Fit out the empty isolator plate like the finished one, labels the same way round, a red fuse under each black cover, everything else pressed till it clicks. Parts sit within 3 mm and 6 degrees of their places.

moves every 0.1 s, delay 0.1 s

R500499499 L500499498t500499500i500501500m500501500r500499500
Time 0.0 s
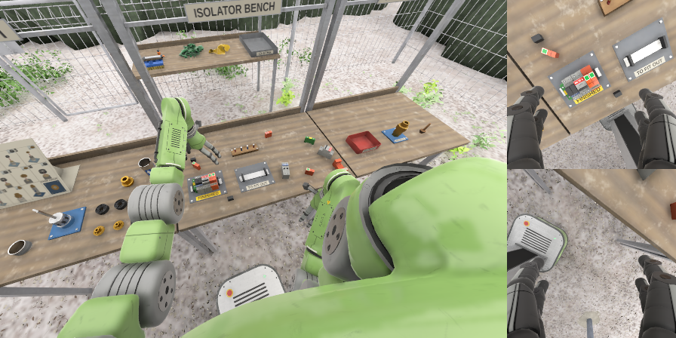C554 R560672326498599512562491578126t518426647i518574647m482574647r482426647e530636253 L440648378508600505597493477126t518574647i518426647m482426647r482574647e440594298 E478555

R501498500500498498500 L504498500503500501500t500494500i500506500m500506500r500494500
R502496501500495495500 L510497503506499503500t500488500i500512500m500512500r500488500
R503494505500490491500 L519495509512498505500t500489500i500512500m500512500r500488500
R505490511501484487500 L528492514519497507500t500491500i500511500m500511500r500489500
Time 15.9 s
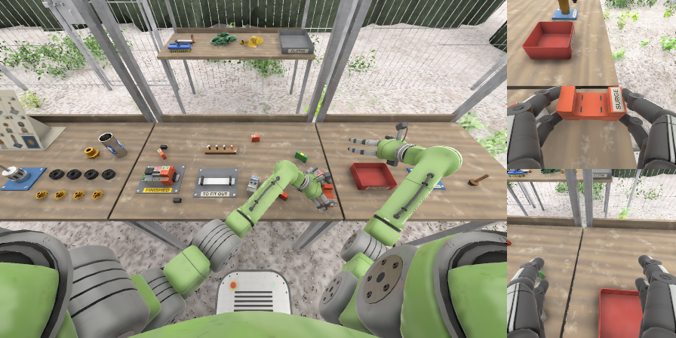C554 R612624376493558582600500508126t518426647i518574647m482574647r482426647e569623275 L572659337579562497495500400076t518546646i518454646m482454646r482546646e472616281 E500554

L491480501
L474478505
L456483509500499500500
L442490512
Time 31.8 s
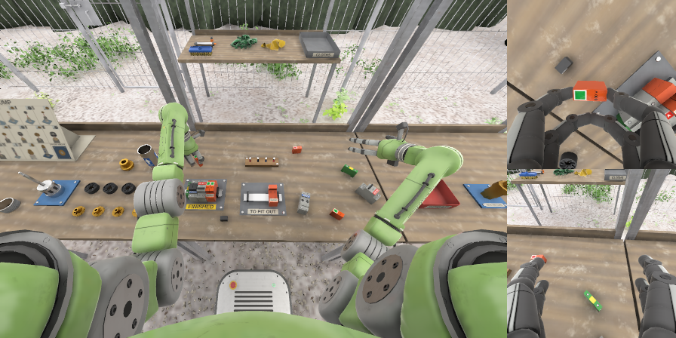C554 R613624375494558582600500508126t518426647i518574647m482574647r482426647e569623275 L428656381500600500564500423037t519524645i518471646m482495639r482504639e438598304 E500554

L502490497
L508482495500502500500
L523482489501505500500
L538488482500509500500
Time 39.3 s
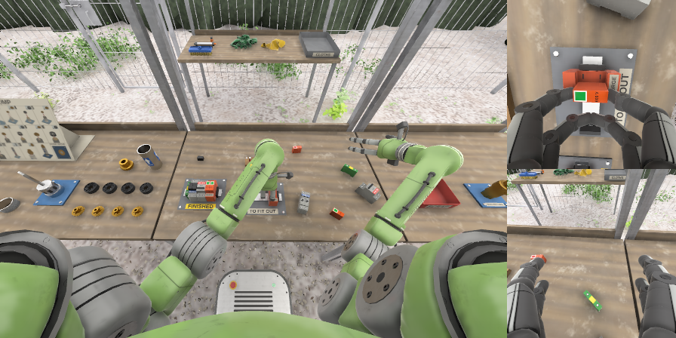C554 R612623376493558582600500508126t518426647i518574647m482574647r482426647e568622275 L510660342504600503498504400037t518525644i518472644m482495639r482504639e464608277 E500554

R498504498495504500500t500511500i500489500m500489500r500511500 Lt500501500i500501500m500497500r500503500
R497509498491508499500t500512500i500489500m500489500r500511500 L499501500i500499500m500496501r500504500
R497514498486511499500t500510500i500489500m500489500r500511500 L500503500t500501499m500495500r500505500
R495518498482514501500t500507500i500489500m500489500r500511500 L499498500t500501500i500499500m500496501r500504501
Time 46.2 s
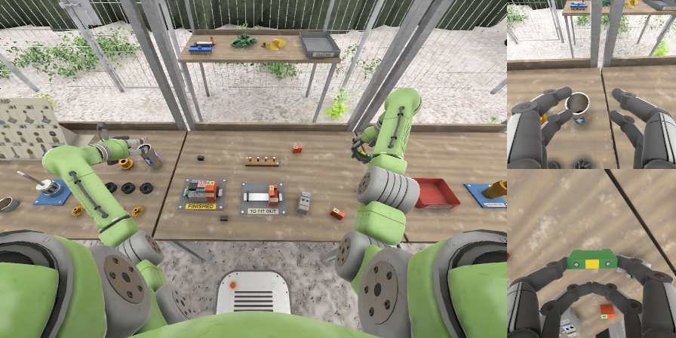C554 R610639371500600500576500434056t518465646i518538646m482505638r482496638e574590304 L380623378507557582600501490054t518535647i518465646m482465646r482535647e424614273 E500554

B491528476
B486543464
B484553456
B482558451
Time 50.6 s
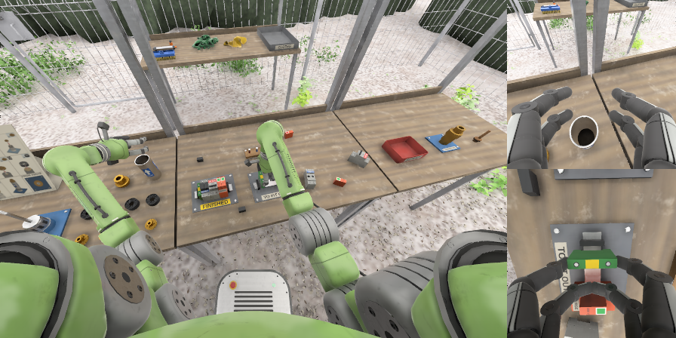C554 R510660359500600500476500597056t518465646i518538646m482505638r482496638e533611286 L380623378507557582600501490054t518535647i518465646m482465646r482535647e425614273 E500554

hold
hold
hold
hold
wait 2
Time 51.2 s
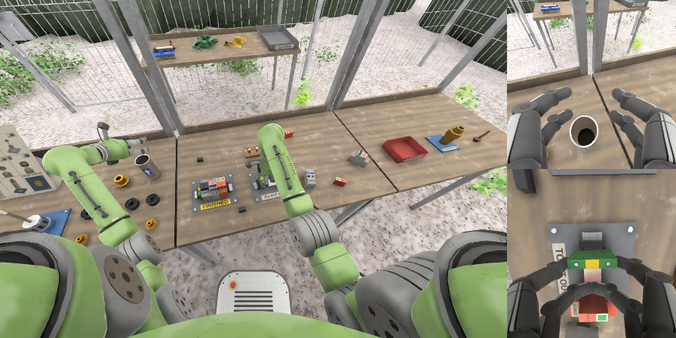C554 R511661359500600500476500597056t518465646i518538646m482505638r482496638e533611286 L380623378507557582600501490054t518535647i518465646m482465646r482535647e425614273 E500554

hold
hold
R499501499499501500500
R497503499
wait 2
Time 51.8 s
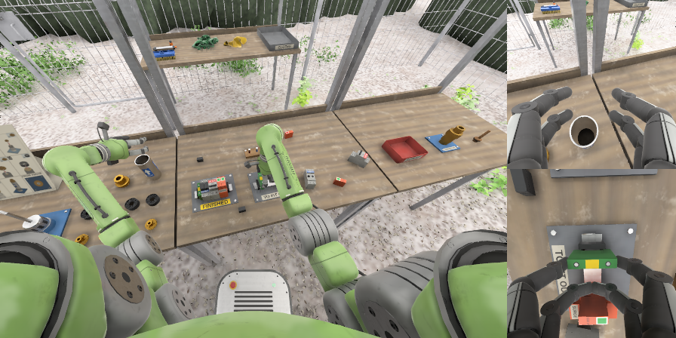C554 R510662359500600499477501597056t518465646i518538646m482505638r482496638e533611287 L380623378507557582600501490054t518535647i518465646m482465646r482535647e425614273 E500554

R501501499
R501504498500500501500
R501505498
R501505499
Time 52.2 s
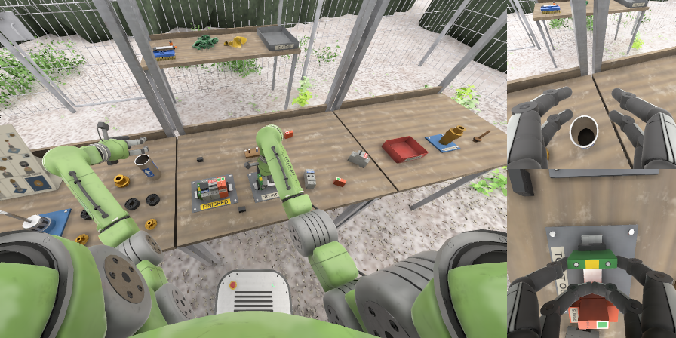C554 R510663359499600499477501597056t518465646i518538646m482505638r482496638e533612287 L380623378507557582600501490054t518535647i518465646m482465646r482535647e425614273 E500554

R501505499
R501506499
R501506498
R501507497
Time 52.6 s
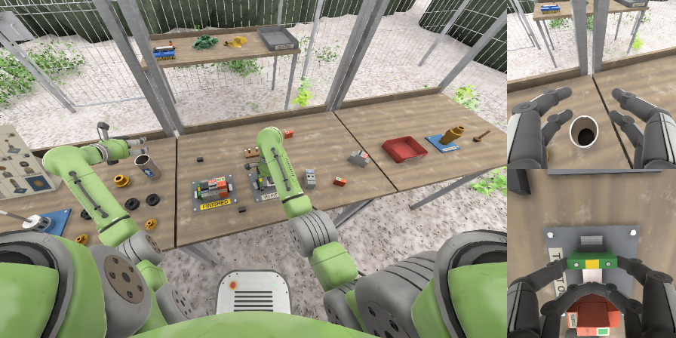C554 R510665359499600500477500597056t518466646i518538646m482505638r482496638e533613287 L380623378507557582600501490054t518535647i518465646m482465646r482535647e425614274 E500554

R502509497
R502511498
R502513498t500550475i500431454
R502515497t500551474i500432456
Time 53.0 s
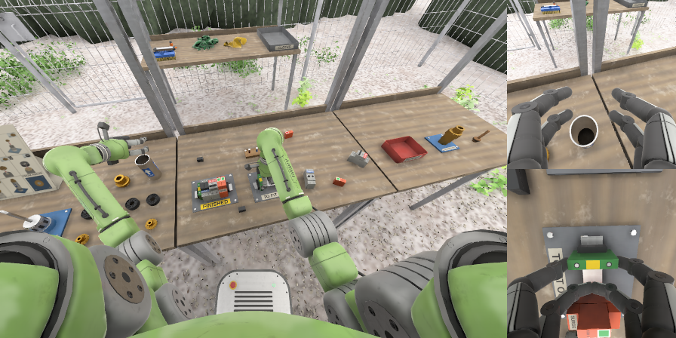C554 R510665360498600500477499597056t518466645i518538645m482505638r482496638e533613287 L380623378507557582600501490054t518535647i518465646m482465646r482535647e425614274 E500554

R502516496
R502518496
R502520496
R502522495t500551476i500433459
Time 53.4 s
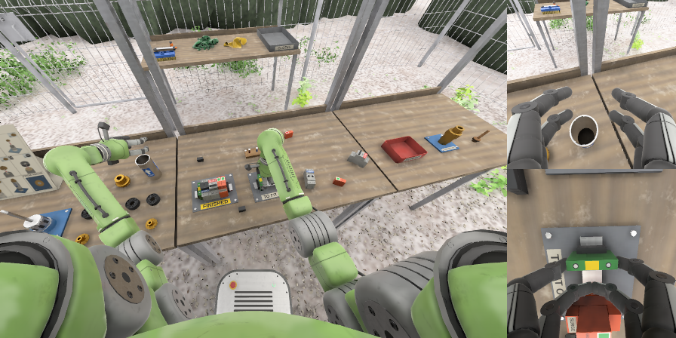C554 R509666361497600501477499597056t518465643i518537644m482505638r482496638e533614288 L380623378507557582600501490054t518535647i518465646m482465646r482535647e425614275 E500554

R503524495
R503525495
R501498502500500500500
hold
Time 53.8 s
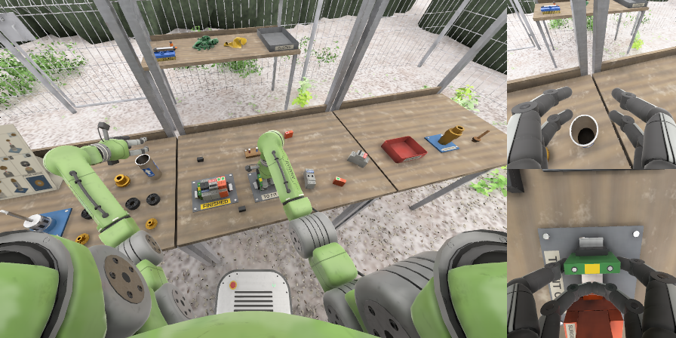C554 R510668360497600501477499597056t518465643i518537643m482505638r482496638e534615287 L380623378507557582600501490054t518535647i518465646m482465646r482535647e425614275 E500554

hold
Rt500554475i500436461
hold
hold
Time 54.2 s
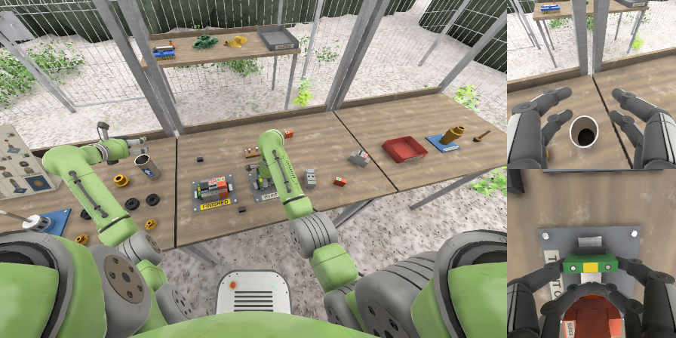C554 R510667360497600501477499597056t518463644i518536644m482505638r482496638e534614286 L380623378507557582600501490054t518535647i518465646m482465646r482535647e425614273 E500554

R501499499
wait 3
R501499499
hold
Rm500468474r500532474
Rt500554474i500435460
Rt500545482i500444472m500474480r500526480
Rt500519497i500475495m500491494r500509494
Rt500499500i500500501m500503500r500497500
Rt500498500i500501500m500505500r500495500
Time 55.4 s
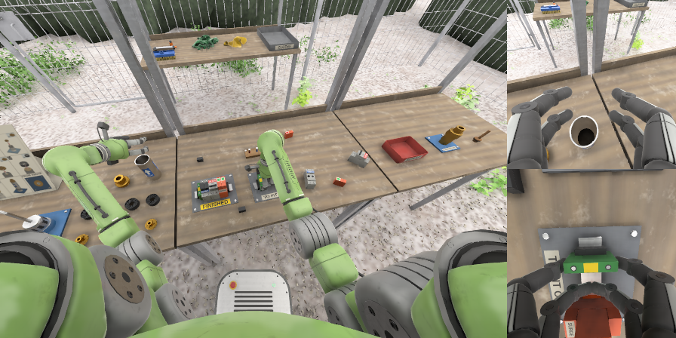C554 R509667360497600501477498597057t518463644i518536644m482505638r482495638e534614286 L380623378507557582600501490054t518535647i518465646m482465646r482535647e425614273 E500554

Rt500498499m500505500r500495500
Rt500499500i500501500m500504501r500496501
Rt500496500i500504500m500507502r500493502
Rt500489502i500511501m500522506r500478506
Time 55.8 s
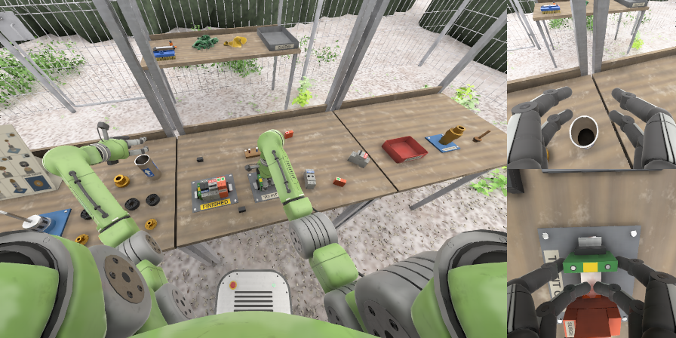C554 R509667360497600501477498597062t518460644i518538645m482510639r482490639e534614286 L380623378507557581600501490054t518535647i518465646m482465646r482535647e425614273 E500554

Rt500489502i500511501m500530507r500470507
Rt500494501i500506501m500527505r500472505
Rt500501501i500500501m500517502r500482502
Rt500504501i500497501m500508501
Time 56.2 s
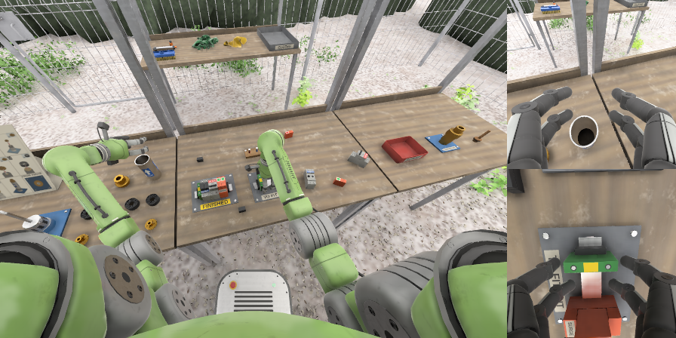C554 R509667360497600501477499597083t518449646i518548646m482537646r482464646e534614286 L380623378507557582600501490054t518535647i518465646m482465646r482535647e425614273 E500554

Rt500505501i500496501
R501499499i500497500
R501496500
R501488500
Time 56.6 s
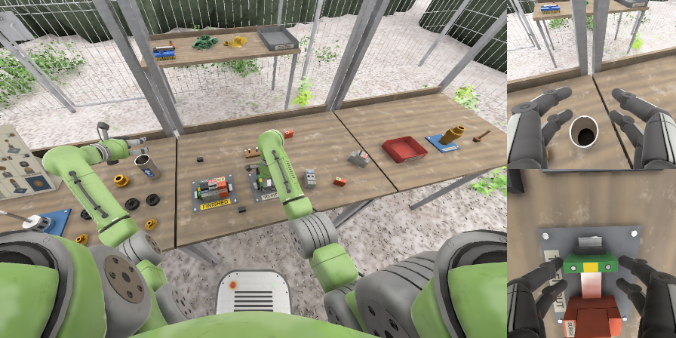C554 R509667360497600501477499597075t518454647i518545647m482545647r482456646e534614286 L380623378507557582600501490054t518535647i518465646m482465646r482535647e425614273 E500554

R501477499t500502500i500498500m500498500r500503501
R505464499500499500500t500504500i500495500m500495500r500505501
R512455499500497500500t500504500r500505500
R530459501500491500500t500504500i500495500m500495500r500505500
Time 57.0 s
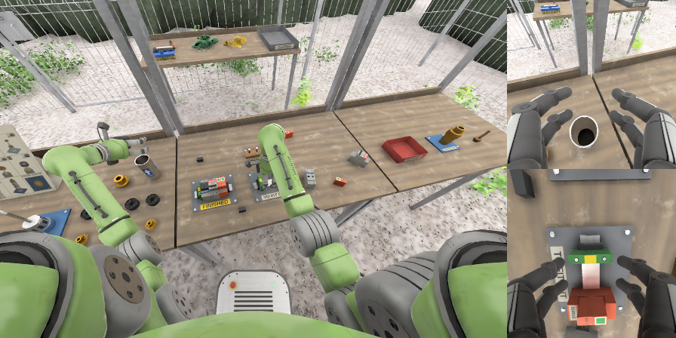C554 R510659360497600501477498597070t518456647i518543647m482543647r482458647e534610286 L380623378507557582600501490054t518535647i518465646m482465646r482535647e425614273 E500554

R548471502499486499500t500505500i500496500m500496500
R561485502499482499500t500503500i500495500m500495500r500505500
R565494503500481499500t500516497i500477495m500477495r500523495
R566499503500481499500t500504499i500495499m500495499r500505499e521500503
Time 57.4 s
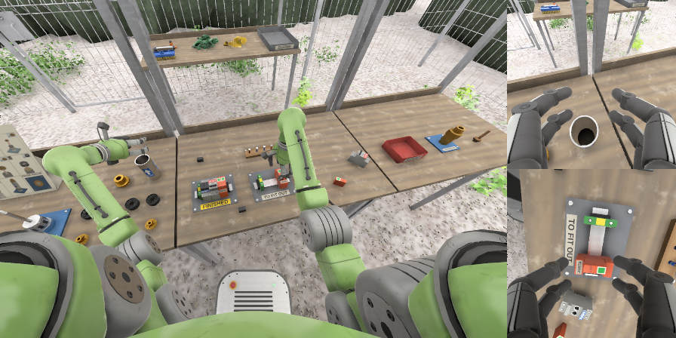C554 R530646361497600500456498590058t518462647i518536647m482537647r482464647e542605287 L380623378507557582600501490054t518535647i518465646m482465646r482535647e425614273 E500554

R565500503500481498500t500499500i500504500m500504500r500496500e521498505
R565499502500480498500i500512502r500488502e521495505 Le500500500
R566500502500480498500
R566499503500481499500
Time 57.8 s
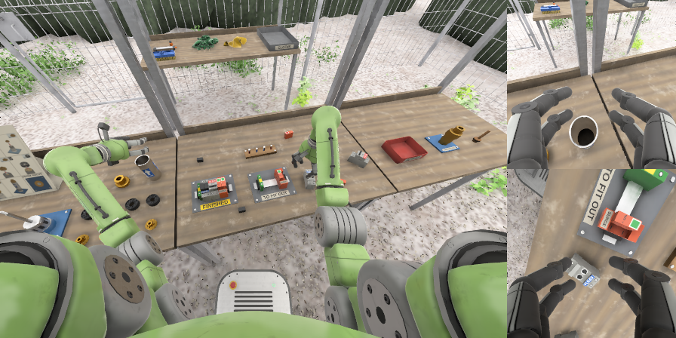C554 R554646362498600500436499577053t518465646i518534646m482534646r482466646e548604288 L380624378507557581600501490054t518535647i518465646m482465646r482535647e425614273 E500554

R565500503501481499500e524500513 L501500499
R565500503501480499500e526498511
R564503502501481498500e527502513 Le499501501
R554513502501484498500
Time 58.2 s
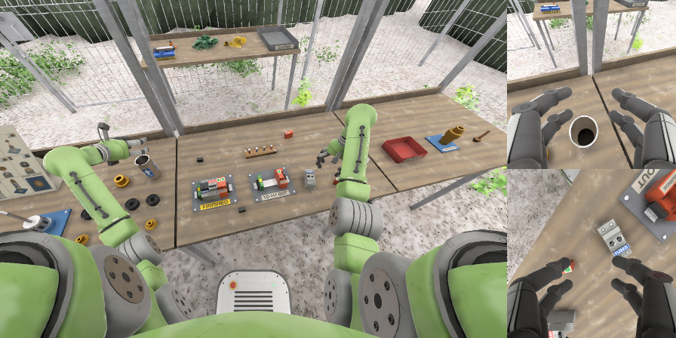C554 R581646363498600499417499556057t518464647i518537646m482537646r482464646e559603292 L380623378507557582600501490054t518535647i518465646m482465646r482535647e424614273 E500554

R541525501501488499500
R523529501501493499500
R508527500
R500517500
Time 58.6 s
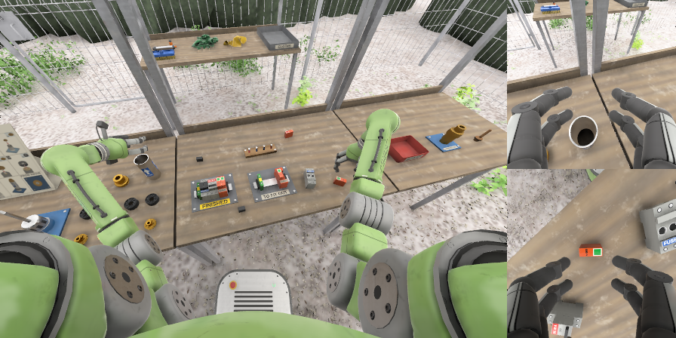C554 R598653363499600500408499540057t518463647i518537646m482537646r482463646e566607295 L380622378507557582600501490054t518535647i518465646m482465646r482535647e424613273 E500554

hold
hold
R499499499
R499500499t500502500i500498500m500498500r500502500
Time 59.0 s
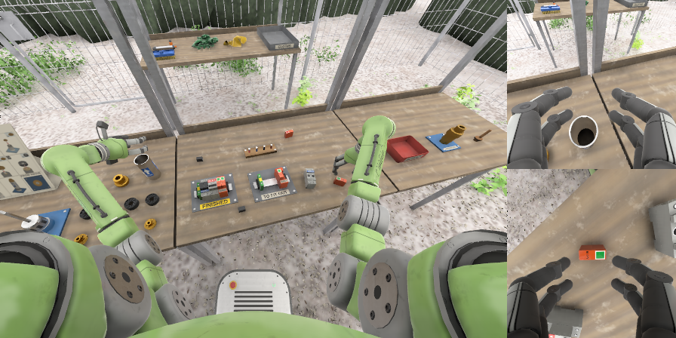C554 R599658364500600500408500540057t518463647i518537646m482537646r482463646e566609295 L380622378507557582600501490054t518535647i518465646m482465646r482535647e424613273 E500554

R498507499t500505499i500493499m500493499r500507499
R497514499500501500500t500501500i500499500m500499500r500501500
R498518499
R499518499500501500500i500502501m500502501
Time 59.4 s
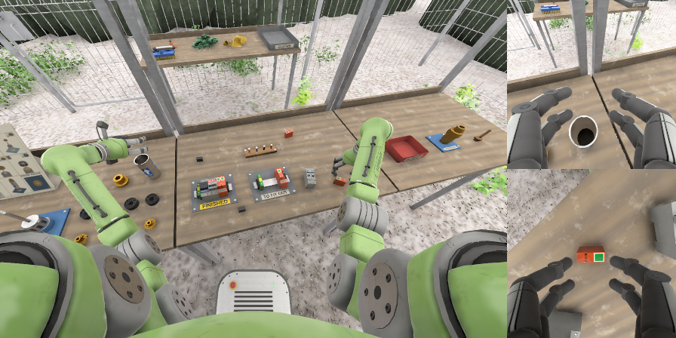C554 R598661364500600500409500541051t518466646i518533646m482533646r482467646e566612294 L380622378507557582600501490054t518535647i518465646m482465646r482535647e424613273 E500554

R500511498
R500504498
hold
Rt500502500i500498500m500498500r500502500
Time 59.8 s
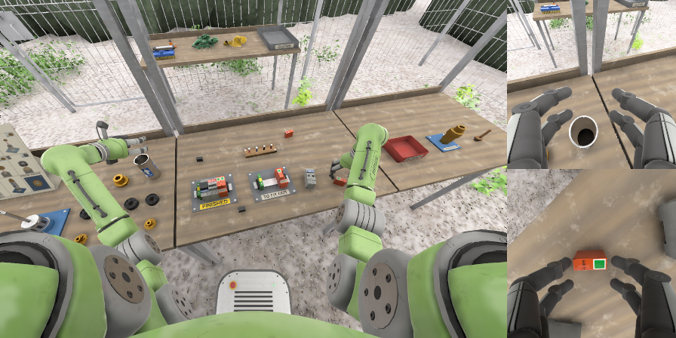C554 R598666363500600500409500541054t518465647i518535647m482535647r482465646e565613294 L380622378507557582600501490054t518535647i518465646m482465646r482535647e424613273 E500554

Rt500508500i500492500m500492500r500508500
Rt500512500i500488500m500488500r500512500
Rt500512500i500488500m500488500r500512500
Rt500502500i500500499m500489500r500511500
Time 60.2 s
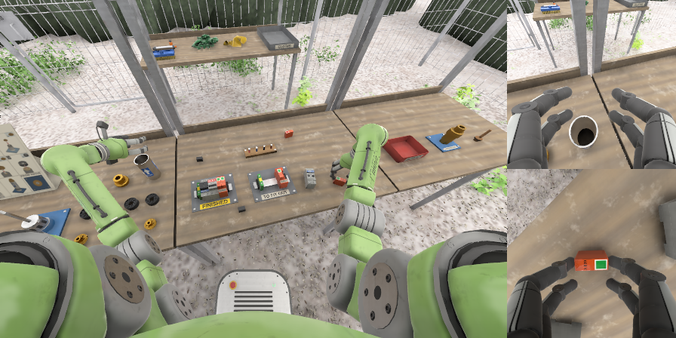C554 R598666363500600500409500541041t518472647i518529647m482527647r482473646e565613294 L380622378507557582600501490054t518535647i518465646m482465646r482535647e424613273 E500554

Rt500517494i500475491m500479492r500520493
Rt501534483i500451473m500459475r500540476
Rt501546470i500438452m500450456r500550457
R500498499t500545471i500439453m500464469r500536469
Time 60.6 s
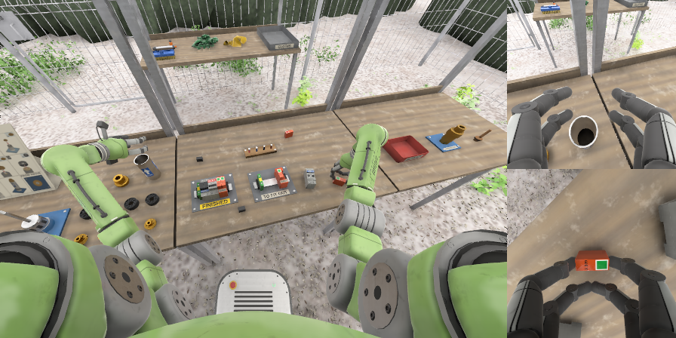C554 R598666363500600500409500541037t519475646i518529646m482504638r482495638e565613294 L380622378507557582600501490054t518535647i518465646m482465646r482535647e424613273 E500554

R500489499t499547471i500436451m500464471r500537470
R500479499t499545472i500436450m500464472r500537471
R500472499
R500473499
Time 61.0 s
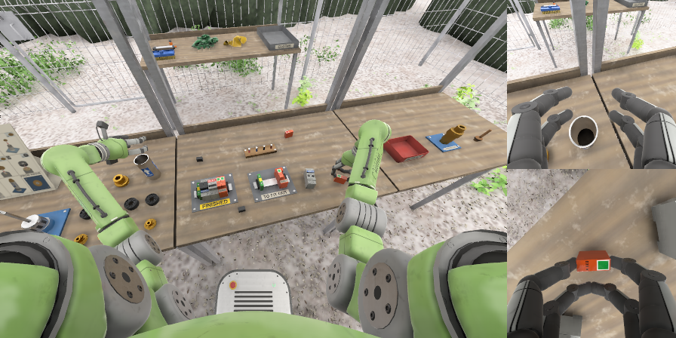C554 R598660363500600500409500541037t518476645i518529646m482504638r482495639e565611294 L380622378507557582600501490054t518535647i518465646m482465646r482535647e424613273 E500554

R500482499m500464469r500537468
R500493499
R500499499
hold
R500498499
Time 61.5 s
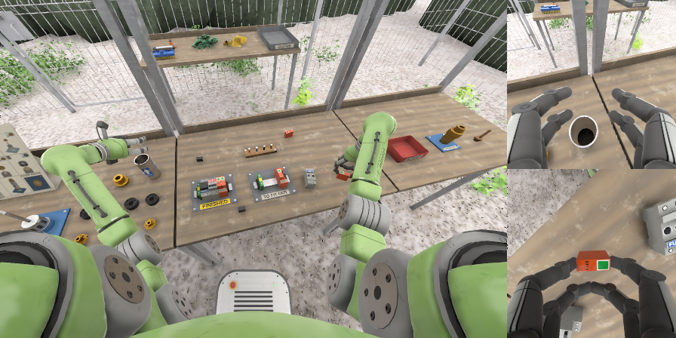C554 R598654363500600500409500541037t518476645i518529646m482504639r482495639e566607295 L380622378507557582600501490054t518535647i518465646m482465646r482535647e424613273 E500554

R498491499500501500500
R493483499500503500500
R479483499500509500500
R463487499500516500500
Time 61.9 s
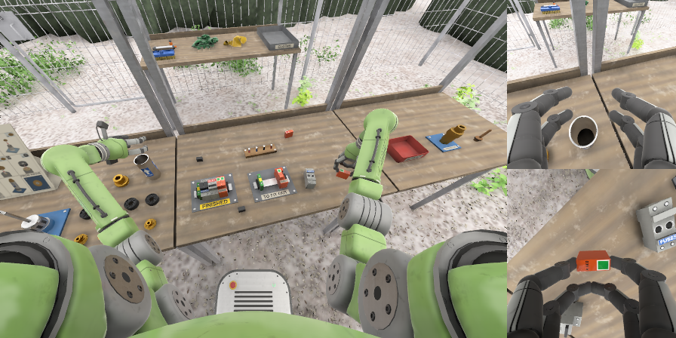C554 R596650364500600500410500544037t518476645i518529646m482504639r482495639e565606295 L380622378507557582600501490054t518535647i518465646m482465646r482535647e424613273 E500554

R449493500500521500500e478496492
R442497500500524501500e476500493
R439499499500526501500e476498492 Le500499500
R439500499500526501500
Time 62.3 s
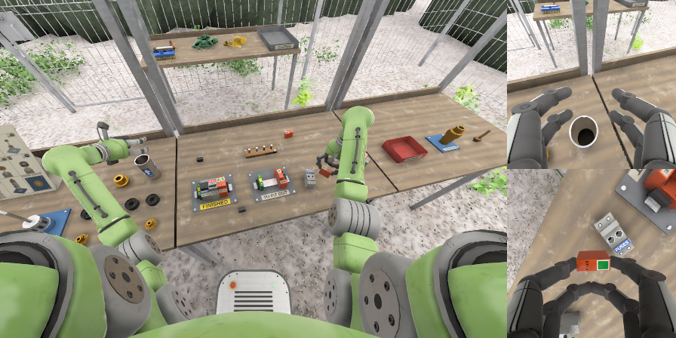C554 R575649364500600501428500569037t518476645i518529646m482504639r482495639e557605292 L380623378507557582600501490054t518535647i518465646m482465646r482535647e425614273 E500554

R439500500500526500500
R440500500500526501500
R444499500501525501500
R450500499501522501500
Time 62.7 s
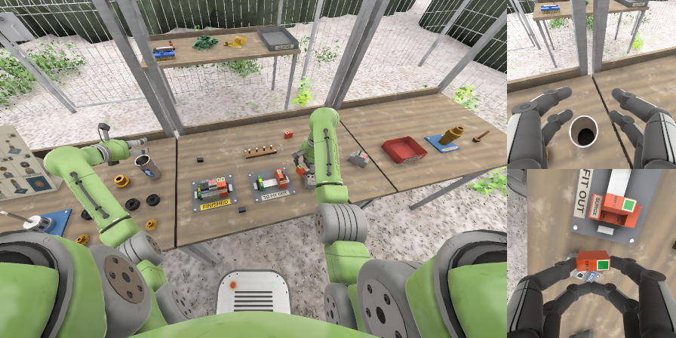C554 R549649365501600501458500591037t518476645i518529646m482504639r482495639e547603289 L380624378507557581600501490054t518535647i518465646m482465646r482535647e425615273 E500554

R464504499500516501500
R479509499500509501500
R492508499500504501500
hold
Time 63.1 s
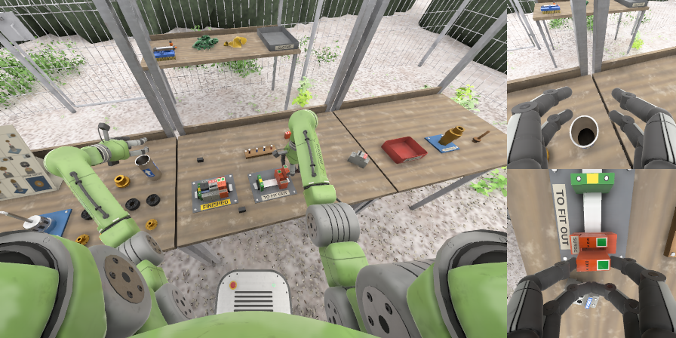C554 R536652365501600501477500597037t518476645i518529646m482504639r482495639e542602288 L380624378507557582600501490054t518535647i518465646m482465646r482535647e425614273 E500554

hold
hold
hold
R500501499
R499503498501499501500
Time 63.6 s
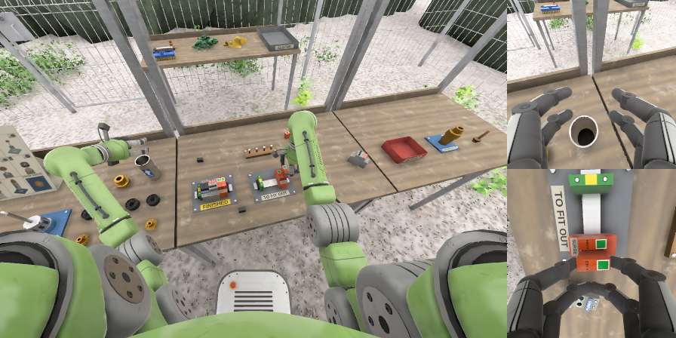C554 R536652365500600501477499597037t518476645i518529646m482504639r482495639e542602288 L380624378507557582600501490054t518535647i518465646m482465646r482535647e425614273 E500554

R499503498
hold
R500502499
R500504499
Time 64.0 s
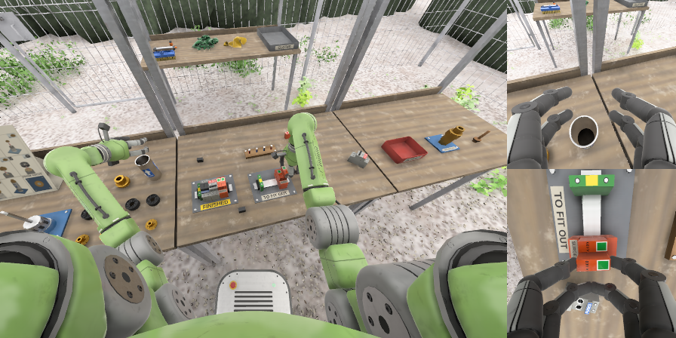C554 R535653365500600502477498597037t518476645i518529646m482504639r482495639e542603287 L380624378507557582600501490054t518535647i518465646m482465646r482535647e425614273 E500554

R500505499
R501505499
R501505499
R501505499
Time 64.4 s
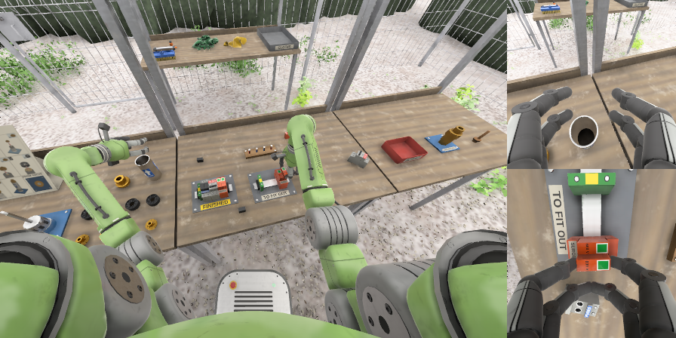C554 R535656365500600502476498597037t518476645i518530646m482504639r482495639e542604287 L380624378507557582600501490054t518535647i518465646m482465646r482535647e425614273 E500554

R501505499
R501505499
R501504499
hold
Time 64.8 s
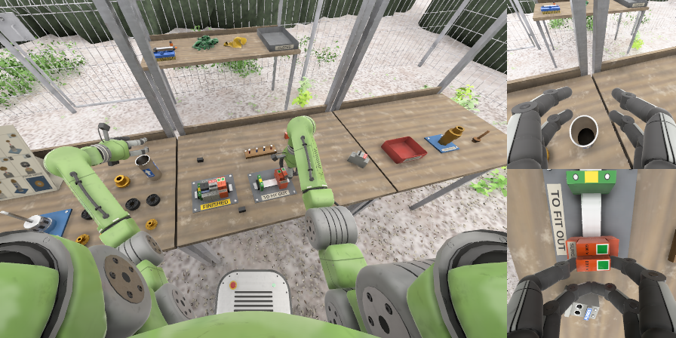C554 R535657365499600502477498597037t518476645i518529646m482504639r482495639e542605288 L380624378507557582600501490054t518535647i518465646m482465646r482535647e425615274 E500554

hold
R501505498
R501507498
R501509498499501499500
R501508498
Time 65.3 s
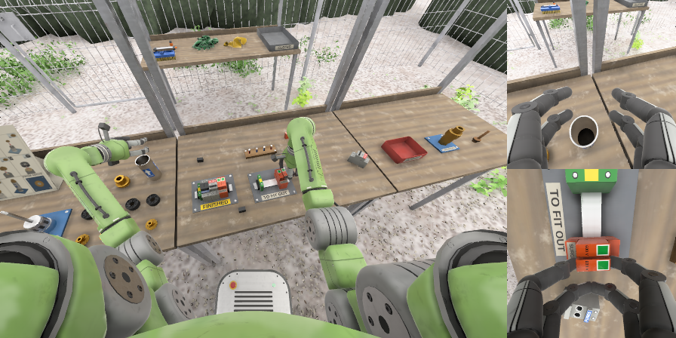C554 R535658365499600502477498597037t518476645i518529646m482504639r482495639e542605288 L380624378507557582600501490054t518535647i518465646m482465646r482535647e425615273 E500554

R501509497
R501511497
R502513497
R502514497t501544473i500436452
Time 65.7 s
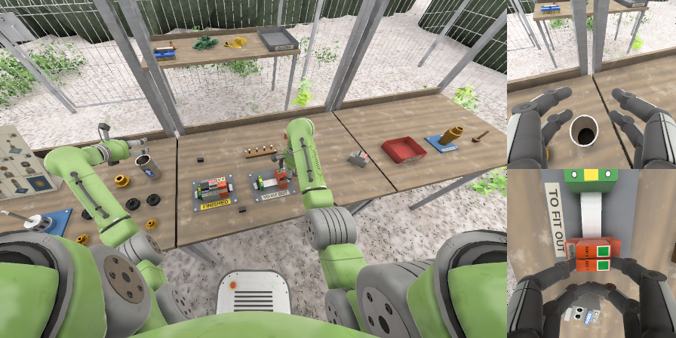C554 R535659365499600502477498597037t518476645i518529645m482504639r482495639e542606288 L380624378507557582600501490054t518535647i518465646m482465646r482535647e425615274 E500554

R502516497t501546471i500436454
R501515497e499509498
R501516496t499545472e499510498
R501519496e499510498
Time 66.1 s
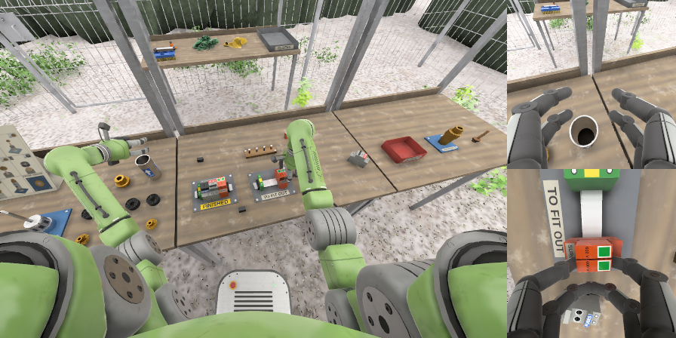C554 R535659366499600503477497597037t519478643i518531645m482504639r482495639e542606289 L380623378507557582600501490054t518535647i518465646m482465646r482535647e425614275 E500554

R501521496t500544474e499509497
R501523496e499510497 Le500500500
R501525496
R501525496
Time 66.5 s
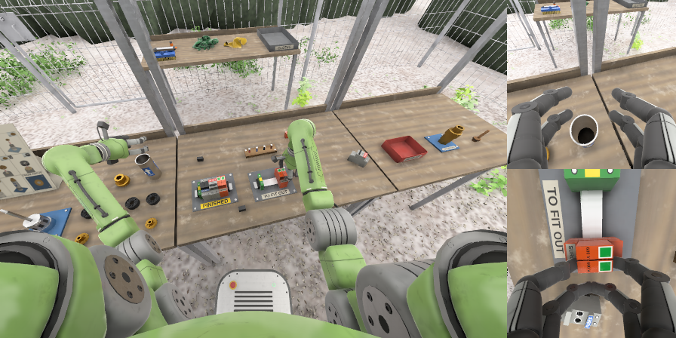C554 R535659366498600503477496597037t519478643i518531644m482504639r482495639e542607289 L380622379507557582600501490054t518535647i518465646m482465646r482535647e425614275 E500554

hold
R501501502500500500500t500543475i500435456 L501501503
hold
hold
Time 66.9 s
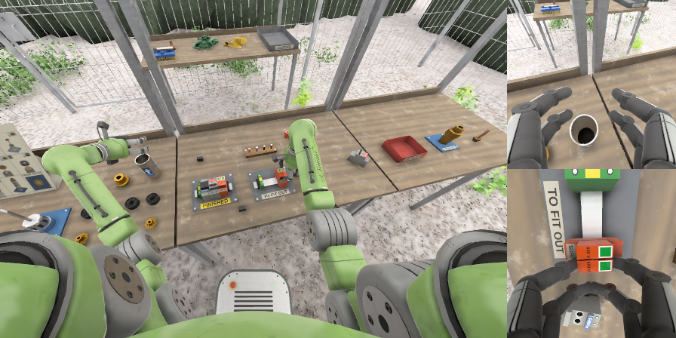C554 R535659366497600503477496597037t519477643i518531644m482504639r482495639e542606288 L380622378507557582600501490054t518535647i518465646m482465646r482535647e425614275 E500554

Rt499545473i500437457
R501503500
hold
R501500499500500500500
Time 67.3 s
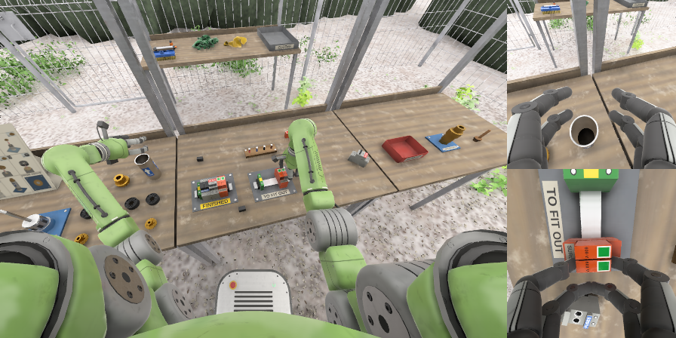C554 R535659366498600503477496597037t518476644i518530644m482504639r482495639e542606288 L380622378507557582600501490054t518535647i518465646m482465646r482535647e425614274 E500554

hold
R501500500
Rt501546472
R501499499
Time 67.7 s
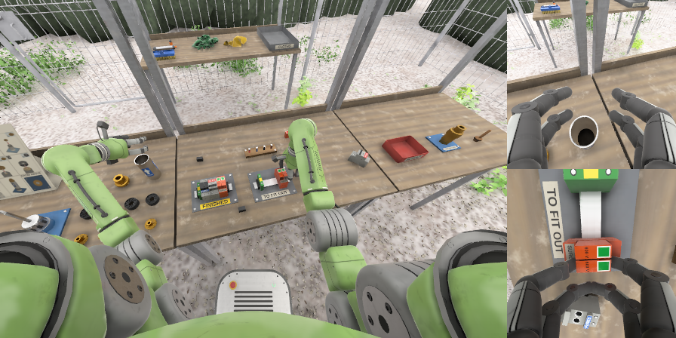C554 R535659365497600503477496597037t518476644i518530644m482504639r482495639e542606287 L380622378507557582600501490054t518535647i518465646m482465646r482535647e424614274 E500554

hold
Rm500465469r500536468
hold
Rm500466469r500535468
Rt500526490i500461485m500482487r500519487
Rt500499500i500499500m500503500r500497500
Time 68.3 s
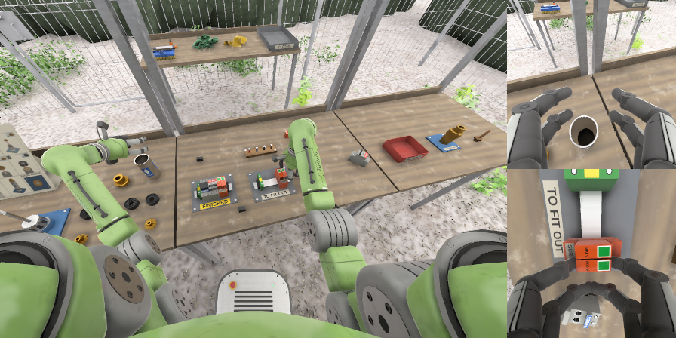C554 R535659365498600503476496597037t519477644i518530644m482504638r482495639e542606286 L380622378507557582600501490054t518535647i518465646m482465646r482535647e424614273 E500554

Ri500501500m500504501r500496501
Rt500499500i500501500m500505501r500495501
Rt500499500i500501500m500504501r500496501
Rt500498500i500501500
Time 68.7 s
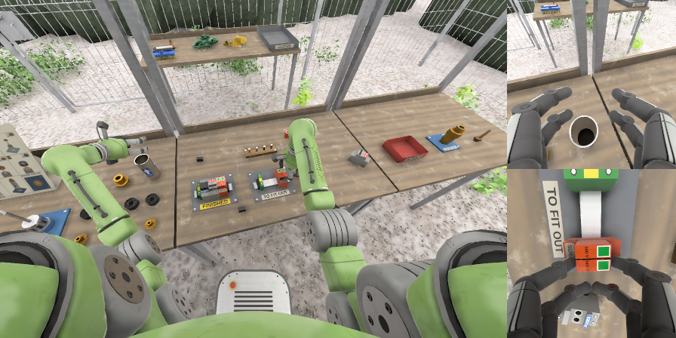C554 R535658365498600503477496597042t519473644i518532645m482508639r482491640e542606286 L380622378507557582600501490054t518535647i518465646m482465646r482535647e424614273 E500554

Rt500491501i500508501m500515504r500485504
Rt499489501i500509501m500522505r500478505
Rt499492502i500507501m500522506r500479505
Rt499498501i500501500m500515503r500486502
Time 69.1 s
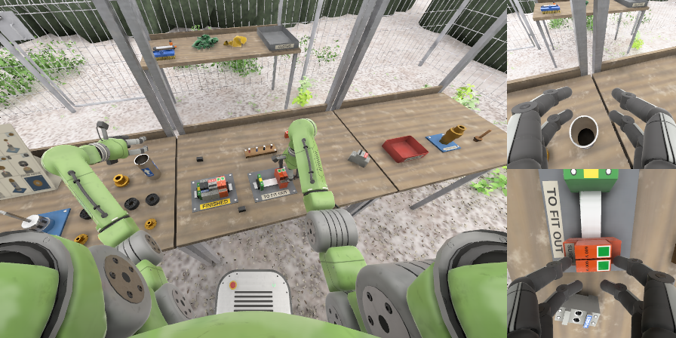C554 R535658365498600503477496597059t519464645i518539646m482524644r482475644e542606286 L380622378507557582600501490054t518535647i518465646m482465646r482535647e424614273 E500554

R501501499t500502501i500497501m500508502r500493502
R501503500i500496501r500497501
R501498500i500495500
R501487500500499500500i500497500
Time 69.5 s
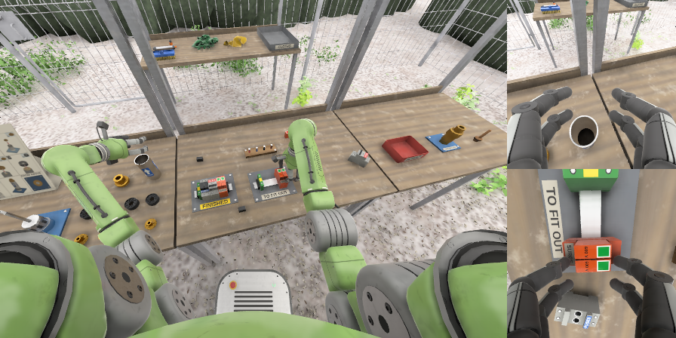C554 R535659365498600503477497597056t518464647i518537647m482535647r482465647e542606287 L380622378507557582600501490054t518535647i518465646m482465646r482535647e424614274 E500554

R503478500500492499500t500494500i500505500m500507500r500494500
R506476499500482499500t500488500i500512500m500512500r500488500
R509482499500472500500t500483500i500517500m500517500r500483500
R510490499499467500500t500484500i500516500m500516500r500483500
